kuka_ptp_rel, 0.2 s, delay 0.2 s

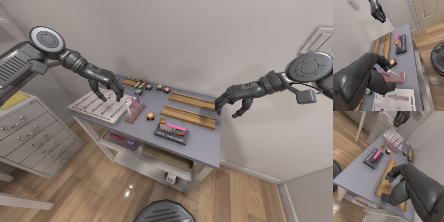R joints 126 82 -102 115 119 -68 -29, 402 -292 141, 1 3 -100, 48 88 4, 40, tips 15 19 124, 24 74 125, 7 75 126, -10 41 66, -21 39 59. L joints 99 41 -71 78 120 -86 -52, 523 155 160, -1 -5 -100, 6 100 -5, 40, tips 15 -19 124, 24 -75 126, 6 -74 125, -10 -40 66, -21 -39 59. Torso joints 209. Base. Head -8 38. Camera 141 -13 447, 70 -11 -71, -14 -99 2

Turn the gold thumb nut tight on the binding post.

END
